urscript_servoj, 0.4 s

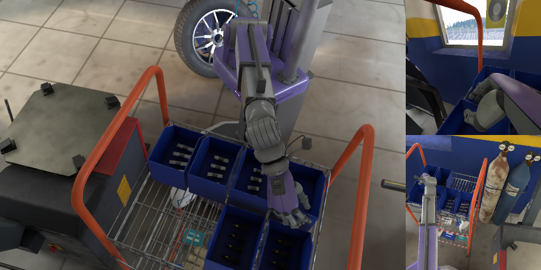R joints -57 109 154 27 -64 21, 353 681 1244, -47 43 -77, 68 73 -1, 24, tips 15 29 122, 21 68 123, 4 68 123, -12 67 120, -27 72 108. Torso joints 688. Camera 733 822 2047, -29 -48 -83, -86 51 0
servoj([-0.9888, 1.8946, 0.154, 0.4728, -1.1097, 0.3735])
rq_move(190)
set_thumb([0.015, 0.029, 0.122])
set_index([0.021, 0.068, 0.123])
set_middle([0.004, 0.068, 0.123])
set_ring([-0.012, 0.067, 0.120])
set_little([-0.027, 0.072, 0.108])
set_torso([0.688])

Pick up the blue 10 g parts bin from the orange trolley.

servoj([-0.9906, 1.8741, 0.149, 0.4778, -1.0848, 0.3612])
rq_move(234)
set_thumb([0.016, 0.037, 0.119])
set_index([0.021, 0.063, 0.122])
set_middle([0.004, 0.065, 0.122])
set_ring([-0.012, 0.066, 0.120])
set_little([-0.027, 0.069, 0.108])
